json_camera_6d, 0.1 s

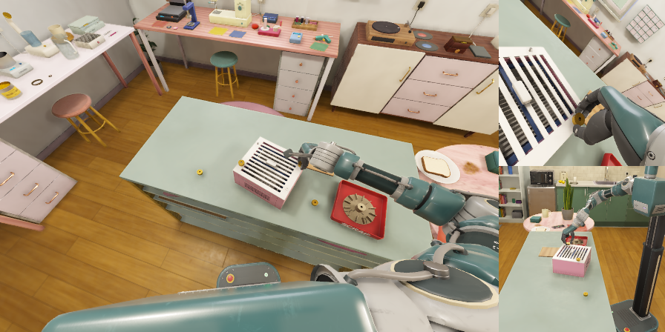R 212 -12 722, -1 52 85, 13 -84 52, 18, tips 14 27 124, 24 61 126, 6 61 125, -10 43 56, -22 42 51. Base. Head -5 58. Camera 739, 0 -53 -85
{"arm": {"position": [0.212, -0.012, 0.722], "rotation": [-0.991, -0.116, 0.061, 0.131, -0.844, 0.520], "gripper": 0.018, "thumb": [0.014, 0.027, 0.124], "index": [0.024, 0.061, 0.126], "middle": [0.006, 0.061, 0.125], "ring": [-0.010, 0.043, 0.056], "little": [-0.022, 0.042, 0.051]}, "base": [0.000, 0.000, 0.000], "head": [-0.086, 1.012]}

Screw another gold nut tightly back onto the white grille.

{"arm": {"position": [0.212, -0.013, 0.722], "rotation": [-0.818, -0.493, 0.295, 0.575, -0.697, 0.429], "gripper": 0.004, "thumb": [0.016, 0.038, 0.121], "index": [0.022, 0.053, 0.123], "middle": [0.006, 0.058, 0.124], "ring": [-0.010, 0.043, 0.056], "little": [-0.021, 0.041, 0.051]}, "base": [0.000, 0.000, 0.000], "head": [-0.084, 1.009]}
